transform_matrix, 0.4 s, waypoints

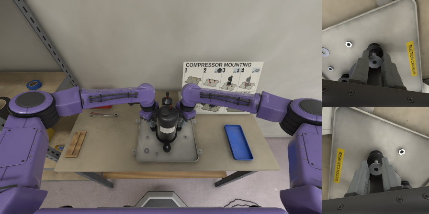R 495 -107 63, -5 9 -99, -86 -50 0, 26. L 495 45 63, -5 -8 -100, 87 -50 0, 26. Base. Head 0 52. Camera 125 0 665, 62 0 -79, 0 -100 0
right matrix: 0.502 -0.863 -0.050 0.495 -0.859 -0.505 0.089 -0.107 -0.102 -0.002 -0.995 0.063; gripper: 0.026
left matrix: 0.496 0.867 -0.047 0.495 0.863 -0.499 -0.084 0.045 -0.097 0.001 -0.995 0.063; gripper: 0.026
base: 0.000 0.000 0.000
head: -0.001 0.907

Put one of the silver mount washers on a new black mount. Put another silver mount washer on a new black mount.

right matrix: 0.502 -0.863 -0.052 0.494 -0.858 -0.505 0.090 -0.106 -0.104 -0.001 -0.995 0.062; gripper: 0.023
left matrix: 0.497 0.866 -0.049 0.494 0.862 -0.499 -0.085 0.044 -0.099 0.000 -0.995 0.062; gripper: 0.022
head: 0.002 0.905
